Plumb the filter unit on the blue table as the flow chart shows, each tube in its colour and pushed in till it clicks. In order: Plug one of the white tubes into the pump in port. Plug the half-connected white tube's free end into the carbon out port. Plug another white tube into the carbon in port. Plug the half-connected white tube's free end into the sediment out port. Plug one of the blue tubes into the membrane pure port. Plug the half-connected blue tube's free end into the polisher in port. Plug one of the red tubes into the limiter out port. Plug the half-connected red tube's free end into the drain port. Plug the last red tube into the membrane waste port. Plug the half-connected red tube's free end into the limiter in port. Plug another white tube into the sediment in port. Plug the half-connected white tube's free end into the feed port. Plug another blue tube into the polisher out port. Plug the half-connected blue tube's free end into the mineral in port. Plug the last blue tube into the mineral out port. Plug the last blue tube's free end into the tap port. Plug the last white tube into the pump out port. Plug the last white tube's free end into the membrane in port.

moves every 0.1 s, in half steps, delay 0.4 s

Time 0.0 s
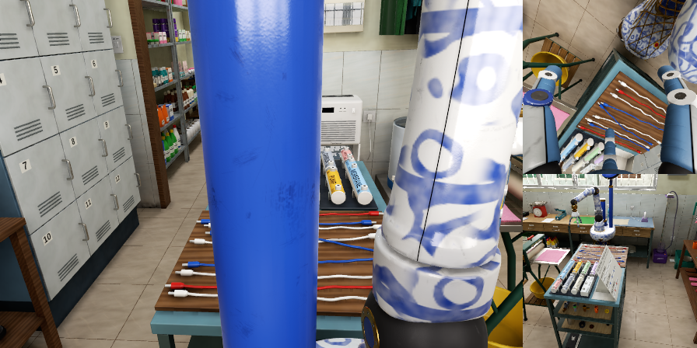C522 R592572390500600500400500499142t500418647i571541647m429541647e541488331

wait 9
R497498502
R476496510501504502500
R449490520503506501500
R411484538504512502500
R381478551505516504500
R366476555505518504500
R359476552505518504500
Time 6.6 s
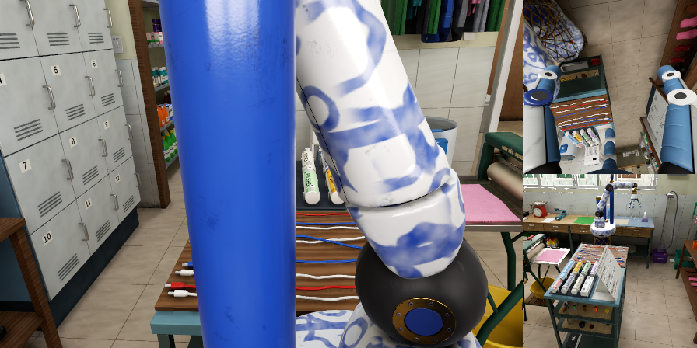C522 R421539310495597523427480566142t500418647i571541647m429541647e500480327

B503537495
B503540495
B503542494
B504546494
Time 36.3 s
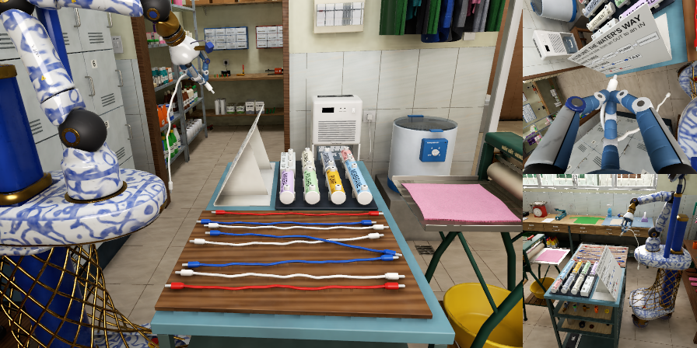C522 R452534534531578555426556462000t500492648i505503647m492506648e352478486

B500509500
B500509500
B500510500
B500510500
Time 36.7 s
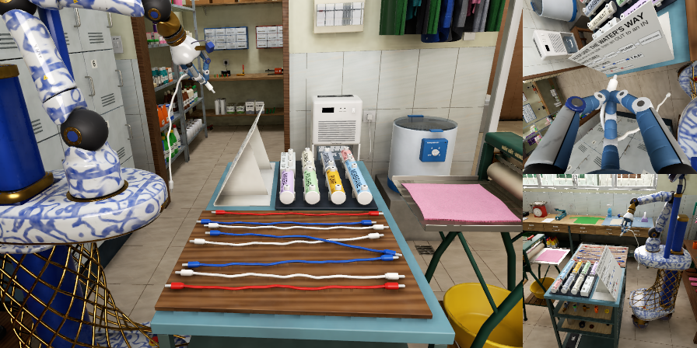C522 R452534536531578555426556462000t500492648i505503647m492506648e353478489

B500511500
B500511500
B500511500
B500511500
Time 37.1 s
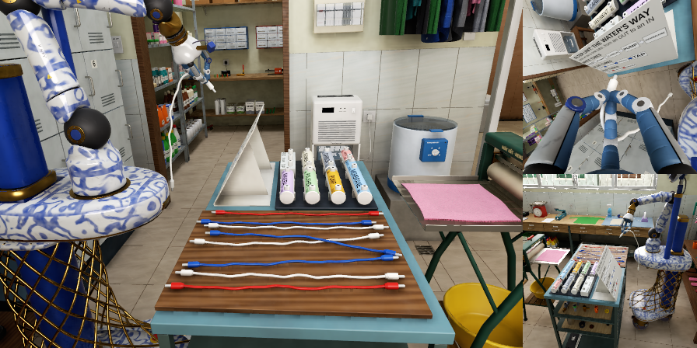C522 R452534540531578555426556462000t500492648i505503647m492506648e353478492

B500511500
B500511500
B500511500
B500510500
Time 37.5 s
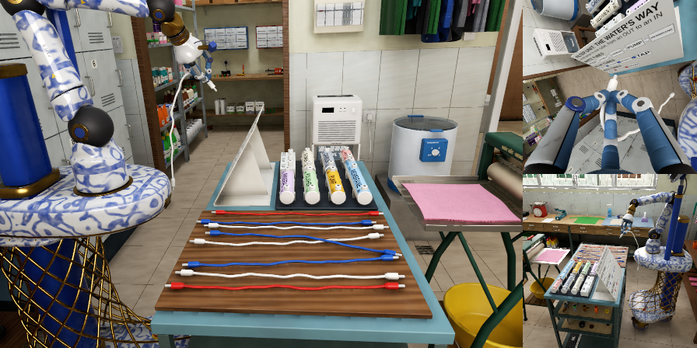C522 R452534545531578555426556462000t500492648i505503647m492506648e353478497

B500510500
B500509500
B500508500
B500507500
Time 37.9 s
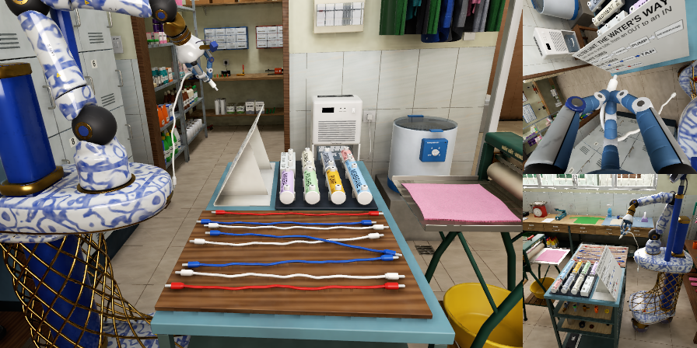C522 R453534549531578555426556462000t500492648i505503647m492506648e354478502

B500507500
B500506500
B500505500
B500504500
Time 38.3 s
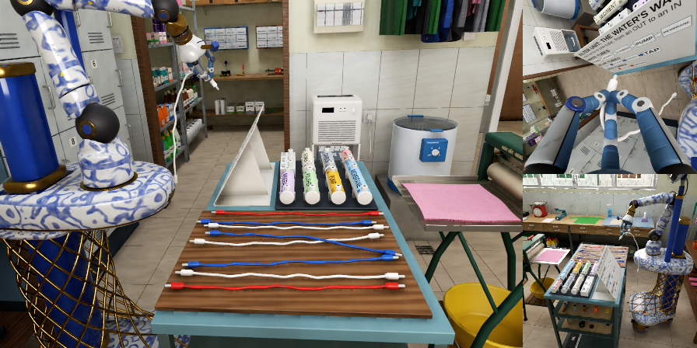C522 R453534553531578555426556462000t500492648i505503647m492506648e354478505

hold
B500502500
hold
hold
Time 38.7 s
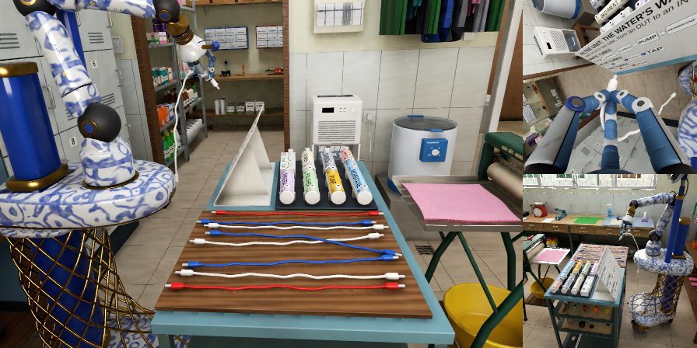C522 R453534556531578555426556462000t500492648i505503647m492506648e354478508

B500501500
B500503500
B500505500
B500506500
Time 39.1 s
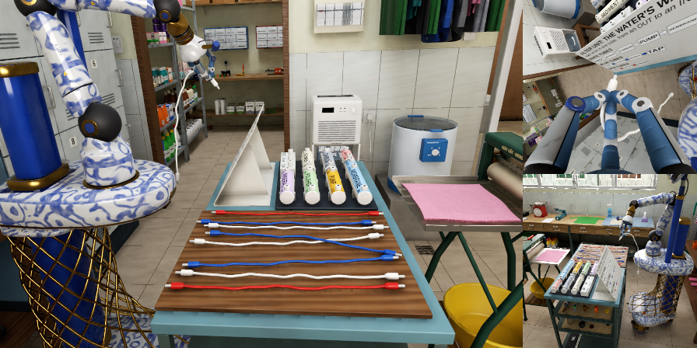C522 R453534557531578555426556462000t500492648i505503647m492506648e354478509

B500507500
B500507500
B500508500
B500509500
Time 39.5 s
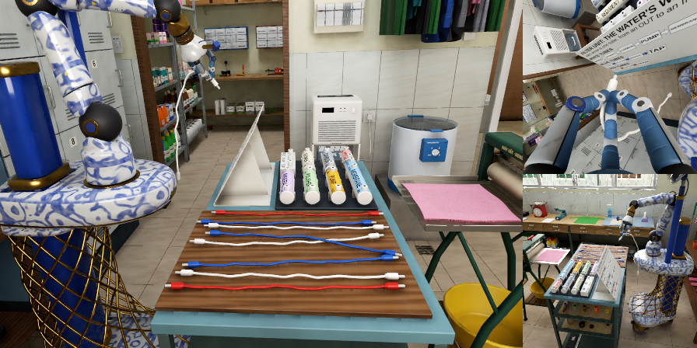C522 R453534558531578555426556462000t500492648i505503647m492506648e354478510

B500510500
B500510500
B500511500
B500511500
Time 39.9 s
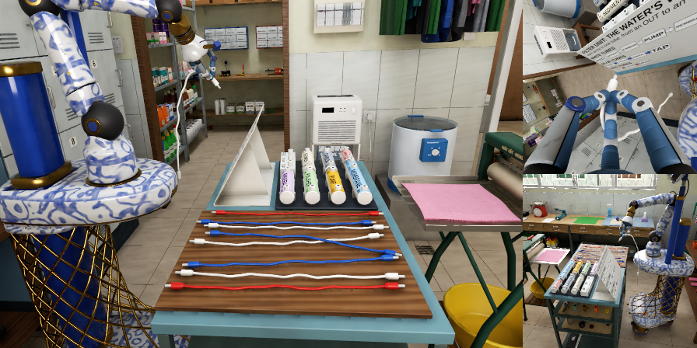C522 R454534560531578555426556462000t500492648i505503647m492506648e354478513

B500511500
B500511500
B500511500
B500511500
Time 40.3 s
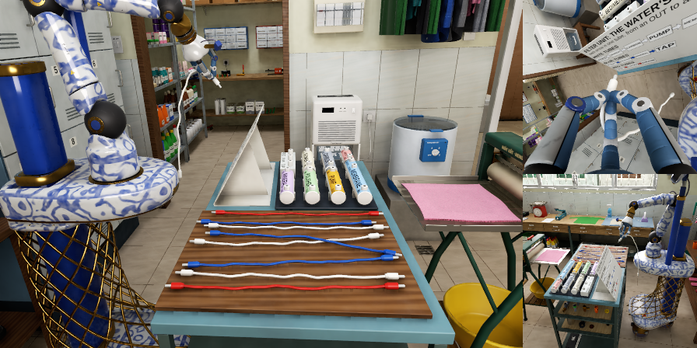C522 R454534565531578555426556462000t500492648i505503647m492506648e355478517

B500510500
B500509500
B500508500
B500508500
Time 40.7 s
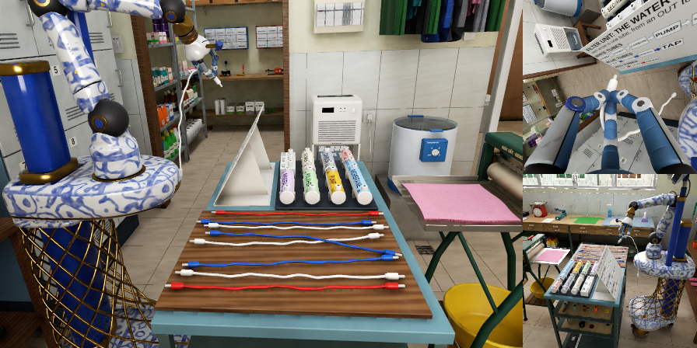C522 R454534570531578555426556462000t500492648i505503647m492506648e355478522

B500507500
B500506500
B500504500
B500503500
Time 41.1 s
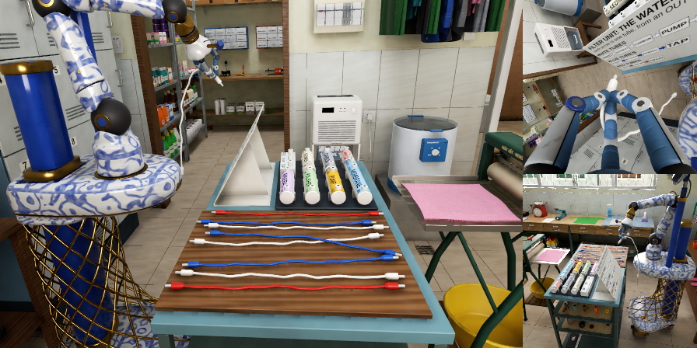C522 R455534573531578555426556462000t500492648i505503647m492506648e355478526

hold
B501501500
B501501500
B500502500
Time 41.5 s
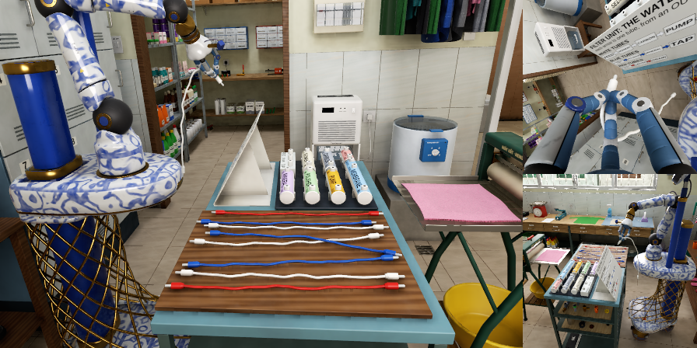C522 R455534576531578555426556462000t500492648i505503647m492506648e356478528

B499503500
B500504500
B500505500
B500506500
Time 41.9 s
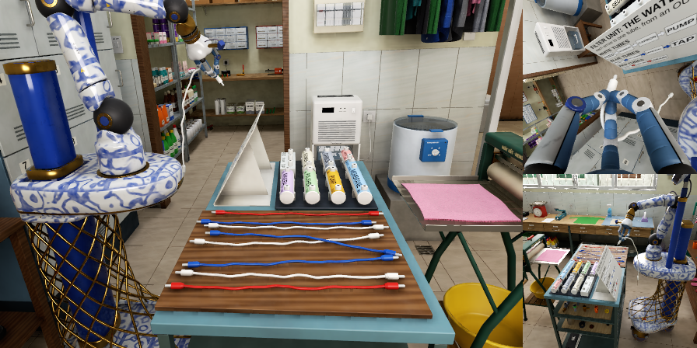C522 R455534576531578555426556462000t500492648i505503647m492506648e356478529

B500508500
B500509500
B500509500
B500509500
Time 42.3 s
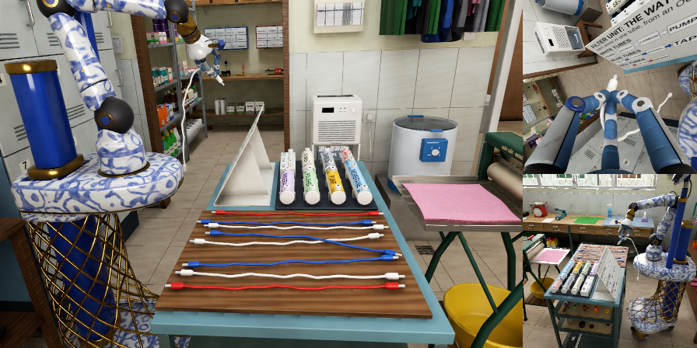C522 R455534578531578555426556462000t500492648i505503647m492506648e356478530

B500510500
B500511500
B500511500
B500511500
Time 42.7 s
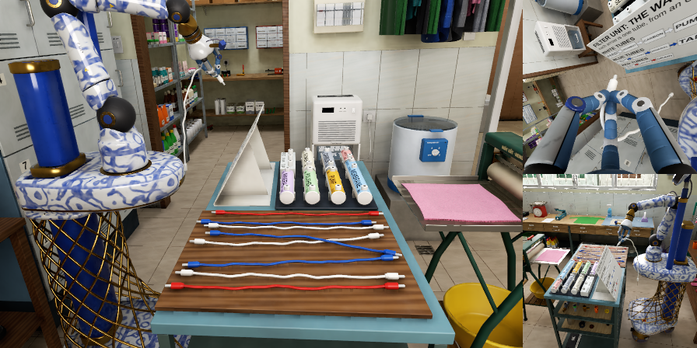C522 R455534582531578555426556462000t500492648i505503647m492506648e356478534

B500511500
B500511500
B500510500
B500510500
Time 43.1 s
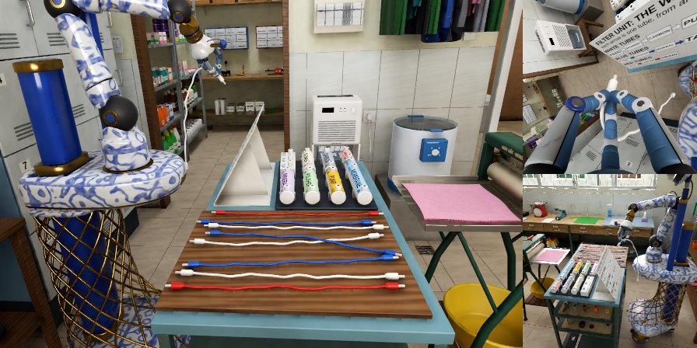C522 R456534586531578555426556462000t500492648i505503647m492506648e356478538

B500509500
B500509500
B500508500
B500507500
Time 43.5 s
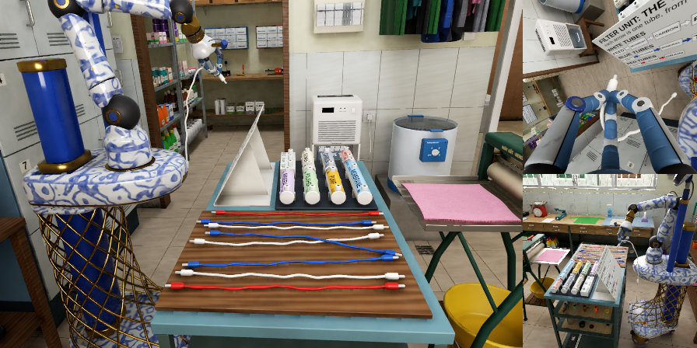C522 R456534591531578555426556462000t500492648i505503647m492506648e357478543

B500506500
B500505500
hold
B500502500
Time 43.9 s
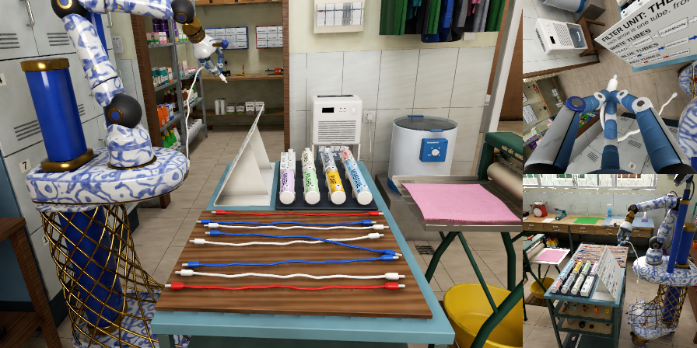C522 R456534594531578555426556462000t500492648i505503647m492506648e357478546

hold
hold
B500501500
B500503500
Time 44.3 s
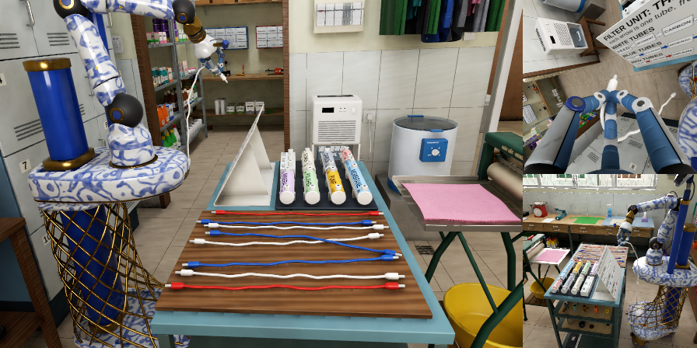C522 R456534596531578555426556462000t500492648i505503647m492506648e357478548

B500504500
B500505500
B500507500
B500508500
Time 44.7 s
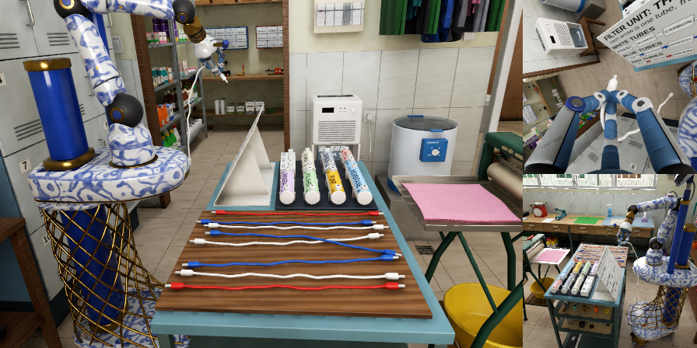C522 R456534596531578555426556462000t500492648i505503647m492506648e357478549

B500508500
B500509500
B500510500
B500511500
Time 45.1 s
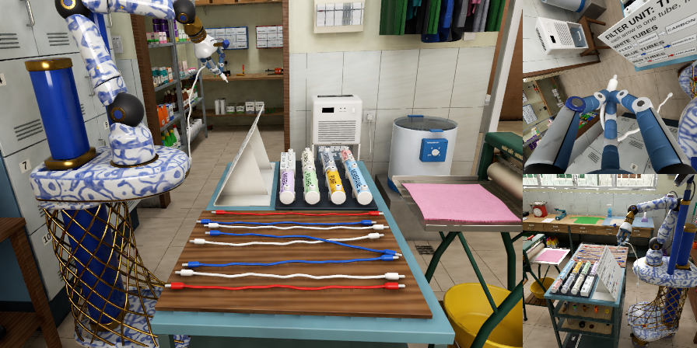C522 R457534599531578555426556462000t500492648i505503647m492506648e357478551

B500511500
B500511500
B500511500
B500511500
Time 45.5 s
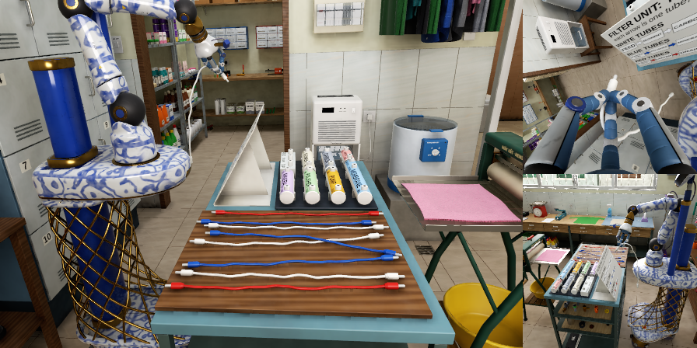C522 R457534603531578555426556462000t500492648i505503647m492506648e358478555

B500510500
B500510500
B500510500
B500509500
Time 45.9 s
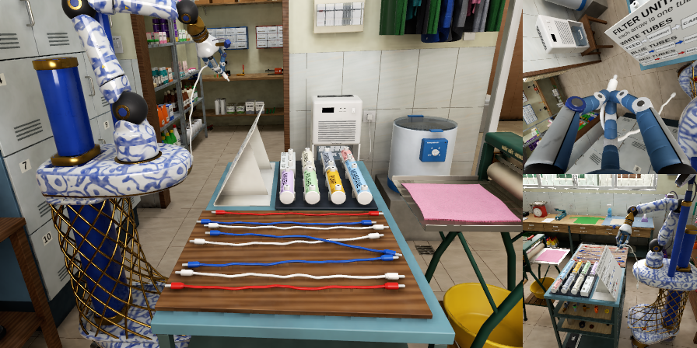C522 R457534607531578555426556462000t500492648i505503647m492506648e358478559

B500508500
B501507500
B501506500
B500505500
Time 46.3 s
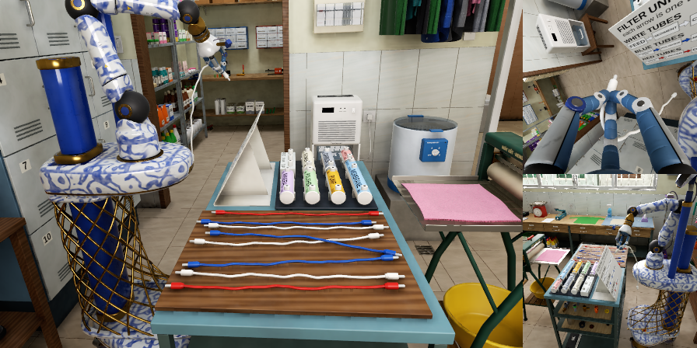C522 R458534611531578555426556462000t500492648i505503647m492506648e358478564

B499504500
B500503500
hold
hold
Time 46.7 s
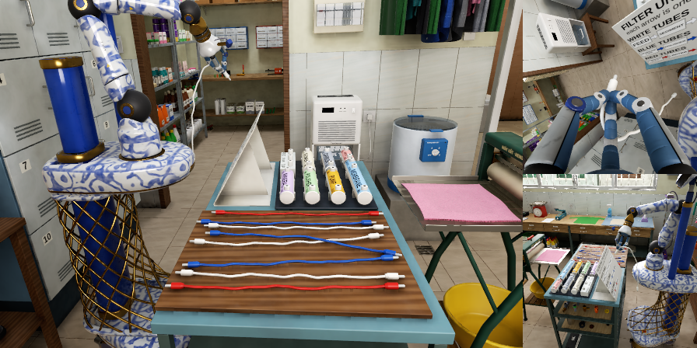C522 R458534615531578555426556462000t500492648i505503647m492506648e359478567

B500501500
B500503500
B500504500
B500505500
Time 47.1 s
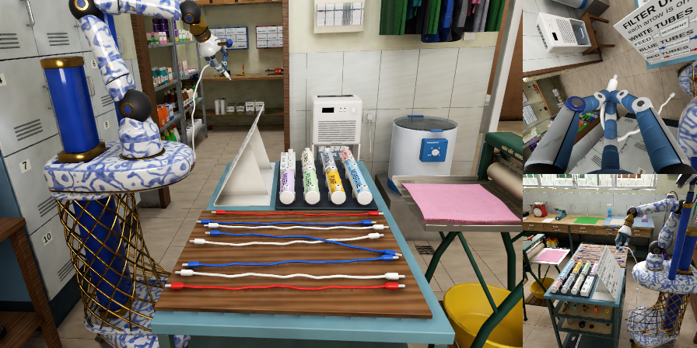C522 R458534616531578555426556462000t500492648i505503647m492506648e359478568

B500506500
B500507500
B500508500
B500509500
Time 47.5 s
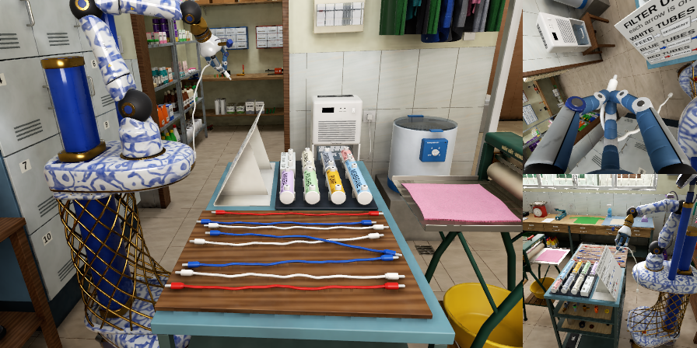C522 R458534617531578555426556462000t500492648i505503647m492506648e359478569

B500510500
B500510500
B500511500
B500511500
